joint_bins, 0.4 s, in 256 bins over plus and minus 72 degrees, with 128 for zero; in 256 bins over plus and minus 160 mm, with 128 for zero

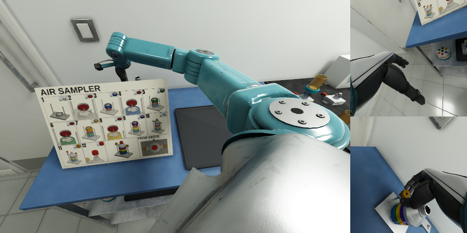R joints 86 44 -72 72 48 -76 57, 657 -373 1001, -1 -1 -100, 87 -48 0, 27, tips 15 25 124, 21 67 126, 4 67 125. L joints 5 10 -12 144 1 -107 16, 364 196 892, -6 0 -100, -100 0 6, 96, tips 15 12 123, 21 -106 124, 4 -106 125. Torso joints 304. Base. Head -53 46. Camera 118 -64 1361, 42 -55 -72, -80 -61 0

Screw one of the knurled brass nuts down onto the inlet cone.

125 133 137 111 177 151 27 72 128 128 129 128 128 128 128 128 128 128 128 128 128 128 128 128 255 128 128 128 128 128 128 128 128 128 128 128 128 128 128 128
